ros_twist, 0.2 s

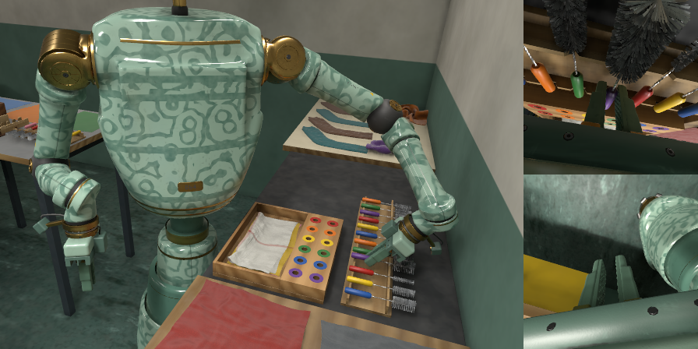R 247 -237 46, 13 -1 -99, -99 9 -13, 15. L 294 433 37, -33 -49 -81, 83 -56 0, 13. Base. Camera 987 -77 646, -86 26 -43, 27 96 5

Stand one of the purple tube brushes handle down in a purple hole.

right_twist: {linear: {x: 0.000, y: 0.000, z: 0.000}, angular: {x: 0.00, y: 0.00, z: 0.00}}
right_gripper: {position: 0.015}
left_twist: {linear: {x: 0.001, y: -0.001, z: 0.067}, angular: {x: 0.00, y: 0.00, z: 0.00}}
left_gripper: {position: 0.010}
cmd_vel: {linear: {x: 0.000, y: 0.000}, angular: {z: 0.00}}
